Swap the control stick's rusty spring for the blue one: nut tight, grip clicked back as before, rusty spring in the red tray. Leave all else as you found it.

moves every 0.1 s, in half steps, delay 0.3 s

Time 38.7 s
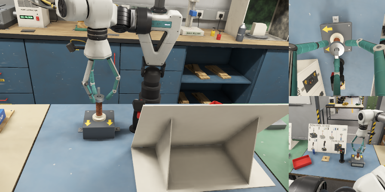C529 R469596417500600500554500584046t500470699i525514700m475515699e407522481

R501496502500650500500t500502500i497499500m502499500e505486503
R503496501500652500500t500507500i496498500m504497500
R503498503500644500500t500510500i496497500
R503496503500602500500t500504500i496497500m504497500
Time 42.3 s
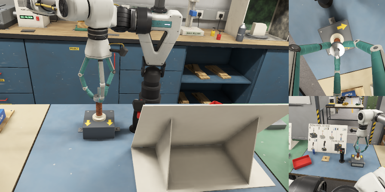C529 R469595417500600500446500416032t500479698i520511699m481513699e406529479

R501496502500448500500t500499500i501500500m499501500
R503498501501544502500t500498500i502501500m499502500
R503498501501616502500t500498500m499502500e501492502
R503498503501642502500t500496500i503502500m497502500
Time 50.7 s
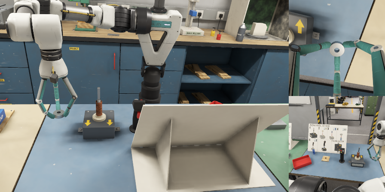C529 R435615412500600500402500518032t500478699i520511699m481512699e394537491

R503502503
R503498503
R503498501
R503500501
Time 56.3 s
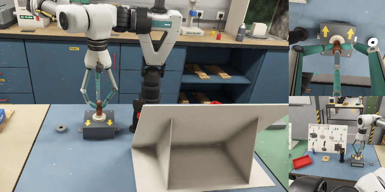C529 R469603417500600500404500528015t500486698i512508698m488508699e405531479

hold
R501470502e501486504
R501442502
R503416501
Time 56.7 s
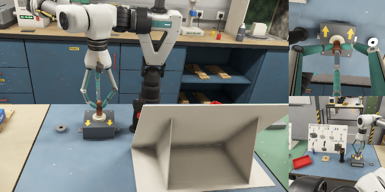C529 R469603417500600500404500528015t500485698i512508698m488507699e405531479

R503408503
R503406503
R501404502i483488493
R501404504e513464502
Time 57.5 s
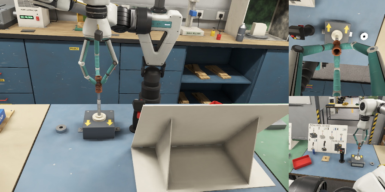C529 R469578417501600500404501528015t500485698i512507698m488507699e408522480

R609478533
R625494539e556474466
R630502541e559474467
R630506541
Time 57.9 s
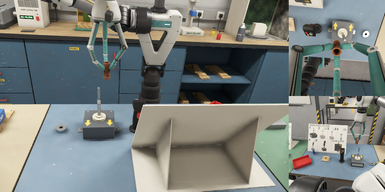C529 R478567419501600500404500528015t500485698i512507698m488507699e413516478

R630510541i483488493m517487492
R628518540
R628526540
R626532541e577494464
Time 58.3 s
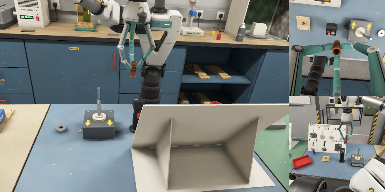C529 R499568426500600500404500528015t500485698i512507698m488507699e423510472

R625536539e582492466
R623540539
R623540539
R623542539i484487493m518489492
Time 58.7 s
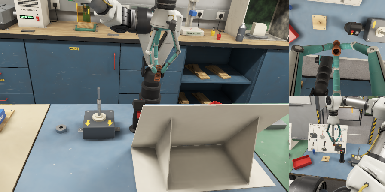C529 R518572431500600500404500528015t500485698i512507698m488506699e437508465

R623540537
R623542539
R623542539e604508484
R623542539
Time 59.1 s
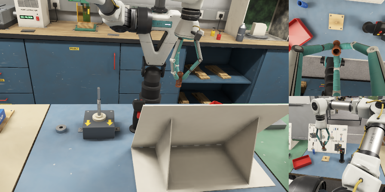C529 R539579437500600500404500528015t500485698i512507698m488506699e454508459

R623542539
R623542539
R623542537
R618548537
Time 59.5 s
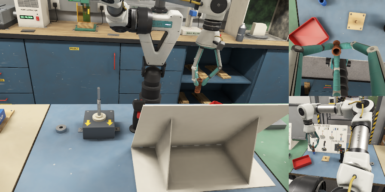C529 R563588444500600501404500528015t500485698i512507699m488506699e473509456

R607554534m517488492
R577560526
R545560515
R517542507
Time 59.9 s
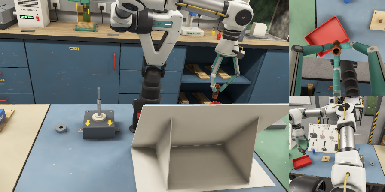C529 R582595450500600501404500528015t500485698i512506699m488506699e493513456

hold
hold
R501498504
Rm516487492
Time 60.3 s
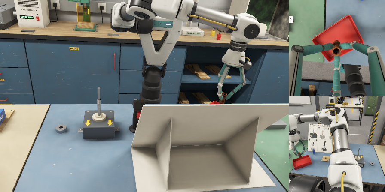C529 R592605453500600501404500528015t500485698i512506699m488506699e503519456

R501502502
R501522502
R501546502
R501564502e508528493
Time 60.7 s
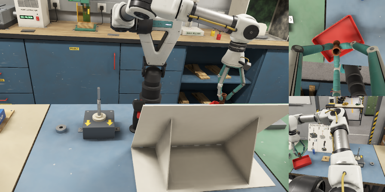C529 R592606453500600500404500528015t500484698i512506699m488506699e503520456

R503566501
R501554502
R501538504t500511497i488491495m512491495
R501520502t500504499i496497499m504497499
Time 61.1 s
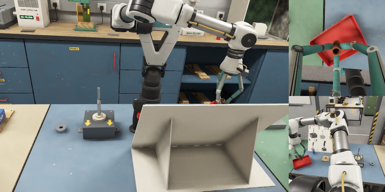C529 R592614453500600500404500528015t500484698i512506699m488506699e504523455

Rt500499500i501500500m499500500
Rt500499500i501501500m499501500
Rt500498500i502501500m499501500
Rt500498500i502501500m498501500
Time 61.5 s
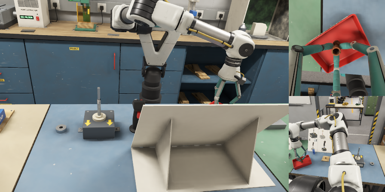C529 R592620453500600500404500528017t500484699i513507699m487506699e505526455

Rt500494500i506503500m494503500
Rt500492500i508505500m491505500
Ri507505500m492505500
hold
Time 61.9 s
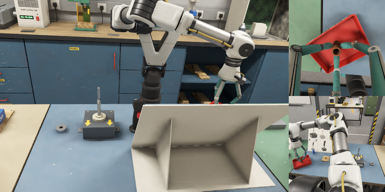C529 R592620453500600500404500528021t500481699i515508699m486507699e505526455

Ri502501500
Rm500501500
Rt500499500
hold
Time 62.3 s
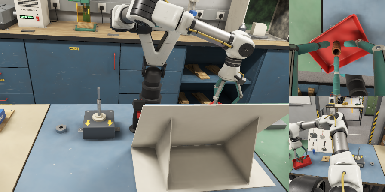C529 R592620453500600500404500528041t500473699i523513699m477513699e505526455

hold
R501474504
R500448500
R496420489
R491414469498498501500
R483434438500496500500
R475462412
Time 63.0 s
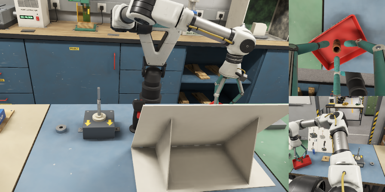C529 R592615453501600500404500528041t500473699i523513699m477514699e504524455

R469486392501496502500
R467496387
R468498391498496501500
R470498398498496501500
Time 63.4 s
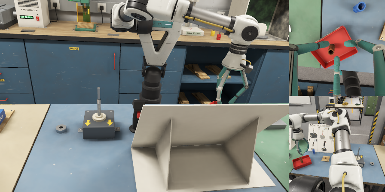C529 R589605444501600500403501526041t500473699i523513699m477514699e501521455

R476500415
R482498436498498501500
R491498465
hold
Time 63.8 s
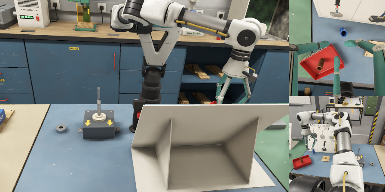C529 R583605422500600501403500524041t500473699i523513699m477514699e499525453

hold
hold
hold
R499526504
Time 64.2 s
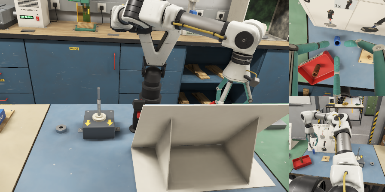C529 R581605416500600500403500523041t500473699i523513699m477514699e499527453

R497552505
R497572505
R501572502
R501566504e505532494
R503554503
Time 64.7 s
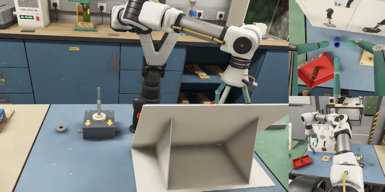C529 R581610416500600500403500523041t500473699i523513699m477514699e499529452

R501536504
hold
hold
R501498502t500501500i498499500m502499500
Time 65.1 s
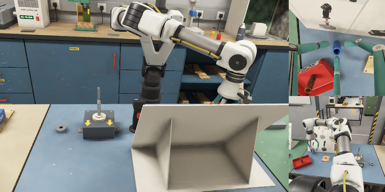C529 R581621416500600500403500523041t500473699i523513699m477514699e499534451

Rt500507500i494496500m507496500
Rt500511500i490495500m510494500
Rt500511500i490495500m510494500
Rt500501500i499499500m502499500
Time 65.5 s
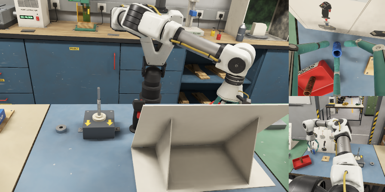C529 R581623416500600500403500523040t500473699i523513699m477513699e499535451

Rt500505498i493495497m508496497
Rt500511496i485491494m515491494
Rt500516495i479488492m520488492
Ri481490493
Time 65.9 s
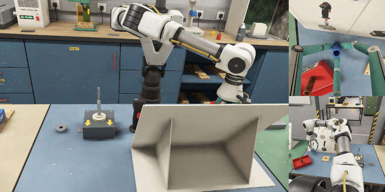C529 R581623416500600500403500523020t500483699i514508699m486508700e499535451

Rt500515495
Ri483489493
hold
hold
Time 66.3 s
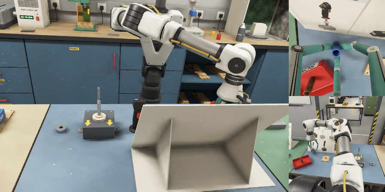C529 R581623416500600500403500523015t500484698i512507698m489507698e499535451

R499474503
R492448502
R467430502
R438428503
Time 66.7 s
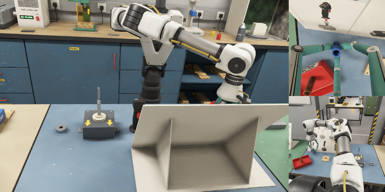C529 R581623416500600500403500523015t500484698i512507698m489507698e499535451

R409432503
R394432502
R386432504
R384432503m517488493
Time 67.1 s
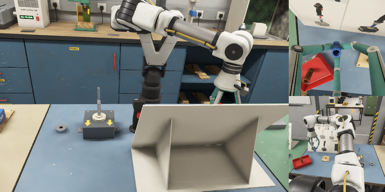C529 R574612416500600499403500523015t500484698i512507698m489507698e494529451

R384434503e392464515
R385434502e398464521
R386434504e399470525
R386434504e402474528
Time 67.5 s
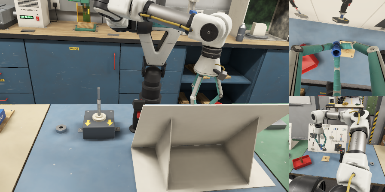C529 R557602416501600499403501523015t500484698i512507698m489507698e474521451

R385432502e403478532
R385432502e404482536
R385434502e409484539
R384436505e412486542
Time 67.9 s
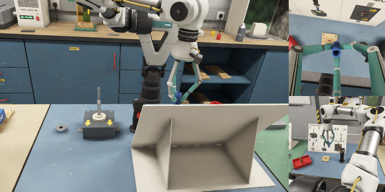C529 R534590416501600499403501523015t500484698i512507698m489507698e456515455

R384440503e415492543
R380448504i483488493m516487492e416498545
R375458503e414506548
R373468504e417510549
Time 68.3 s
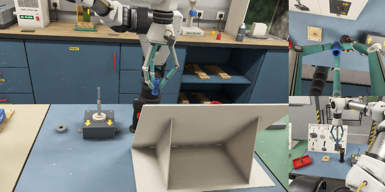C529 R516580416501600499403501523015t500484698i512507698m489507698e439512462

R371480504e417518551
R373488504e423522549
R384496503e431524547
R400500502
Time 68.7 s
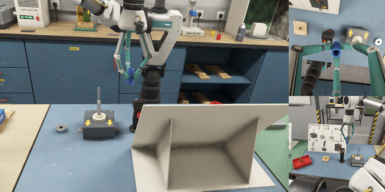C529 R492572416501600499403501523015t500484698i512507698m488506698e424512471

R432512502
R461522504
R486520502
Ri484487492
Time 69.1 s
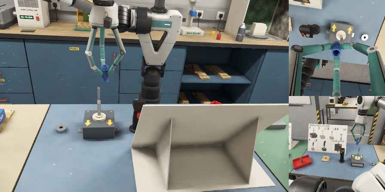C529 R472572416501600500403501523015t500484698i512507698m488506698e412515479

hold
hold
R501508504
R501518504
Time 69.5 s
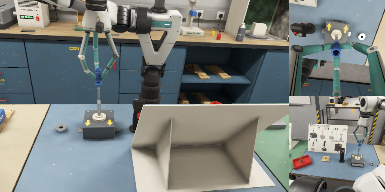C529 R468575416500600500403500523015t500484698i512506698m489506698e409518481

R501526504
R501528502
R503538501
R503548501
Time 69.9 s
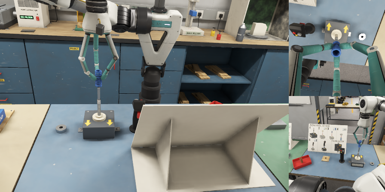C529 R468576417500600500403500523015t500484698i512506698m489506698e408518481

R501558504
R501564504e490522501
R501568504
R503570501
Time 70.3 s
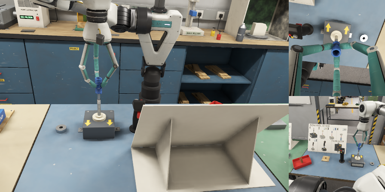C529 R468584416500600500403500523015t500484698i512506698m489506698e407521481

R503566501
R503560503
R501546504
R503532503t500511497i488491495m512490495
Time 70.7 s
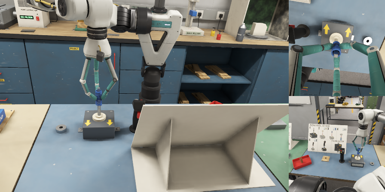C529 R468597417500600500403500523015t500484698i512506698m489506698e406525480

R501518502t500504499i496497499m504497499
Rt500499500i501500500m499500500
Rt500499500i501501500m499501500
Rt500498500i502501500m499501500
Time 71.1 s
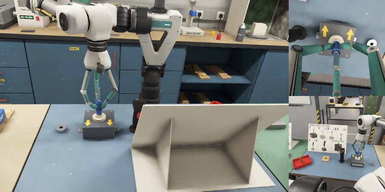C529 R468604417500600500403500523015t500484698i512506698m489506698e405528480

Rt500498500i502501500m498501500
Rt500494500i506503500m494504500
R503496503t500492500i508505500m491505500
Ri507505501m492505501
Rt500497501i505503501
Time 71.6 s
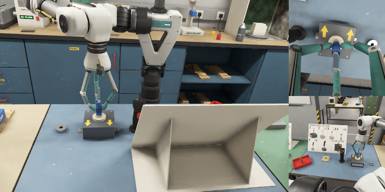C529 R468605416500600500403500523022t500480699i515508699m486508699e405529480

hold
Ri501501500m499501500
hold
hold
R503468501500492500500t500495500i504503500m496502500
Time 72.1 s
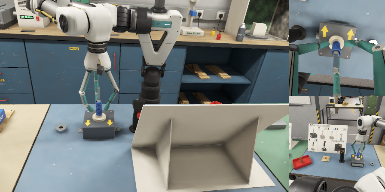C529 R468605417500600500403500523041t500473700i524513699m477514700e405529480

R503438501500484500500t500493500i506504500m494503500
R503402501500478500500e504470507
R499384504500472500500m497502500e507462508
R486382502500468500500i501500500e505462511
R468396499500462500500
R439430494501460502500
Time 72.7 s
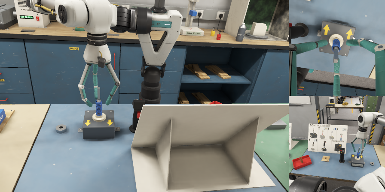C529 R468597416500600500401500516054t500467700i529517700m471516700e406526480

R413464489501458502500
R396490488501458502500
R394504489500456500500
R405516490500456500500
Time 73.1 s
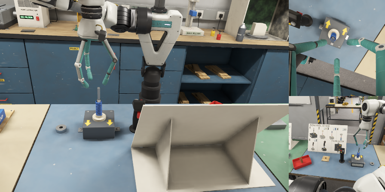C529 R463579416500600500400500495055t500466700i530517700m470517700e405521483

R418530492500456500500e473522527
R435548493501456502500e477524522
R450564495499456503500
R468584497499456503500
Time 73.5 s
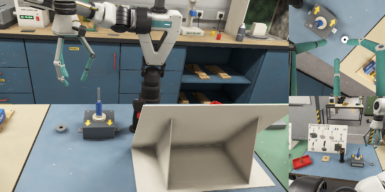C529 R448579414501600500404501473055t500466700i530517700m470517700e400525488

R485600500500458500500
R494610502500458500500
R501610502500458500500
R501596504498464501500
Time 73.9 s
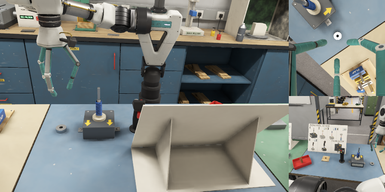C529 R436590412500600500416500446055t500466700i530517700m470517700e396530491

R501574504498472501500
R503544503
hold
R503504501500498500500
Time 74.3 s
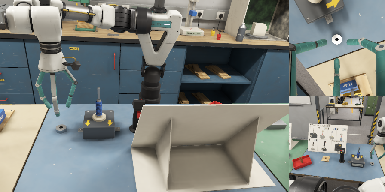C529 R434609412500600501432500427055t500466700i530517700m470517700e394537491

hold
hold
R503518503e501504502
R503538503e500508500
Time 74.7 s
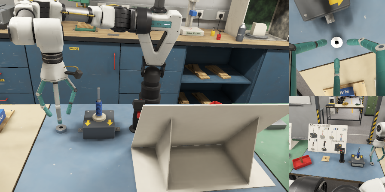C529 R435615412500600500437500422055t500466700i530517700m470517700e394539492

R503552503e501512496
R503552501
R503546501
R503538501
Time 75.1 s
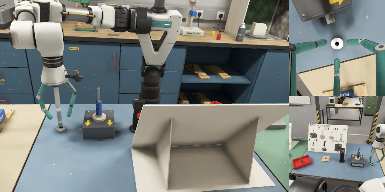C529 R435619412500600500437500422055t500466700i530517700m470517700e394539491

R501524504
hold
R501502504
R503498501t500503500i497499500m503498500
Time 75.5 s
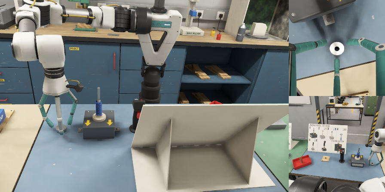C529 R435627412500600500437500422055t500466700i530517700m470517700e394541490

R503498501t500509500i493496500m508495500
Rt500512500i490494500m511494500
Rt500511500i490494500m510494500
Rt500505498i494496498m506496498
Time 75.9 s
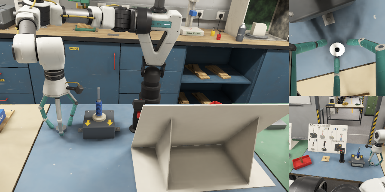C529 R435628412500600500437500422052t500468700i528517700m472516700e394542491

Rt500510496i487492495m513492495
Rt500516494i480488492m520488492
Rt500517495i479488493m521488492
Rt500516496i480488493
